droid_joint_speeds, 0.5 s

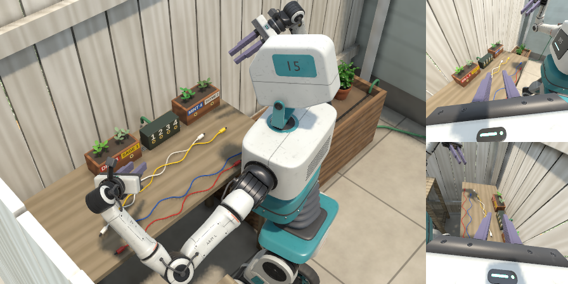R joints 70 56 -2 122 -71 98 3, 375 -202 425, 52 68 -52, 84 -51 17, 32. L joints 25 70 23 94 -51 102 -32, 386 356 343, 29 -84 -46, -91 -39 15, 32. Torso joints 362. Base. Camera -406 1078 1511, 40 -57 -71, -83 -56 -2

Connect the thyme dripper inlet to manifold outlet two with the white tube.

[0.39, -0.03, -0.92, -0.08, -0.13, 0.10, -0.17, 0.75, 0.90, 0.08, -1.24, -0.24, -0.42, 0.17, -0.47, 0.75, -0.002, 0.000, 0.000, 0.000]
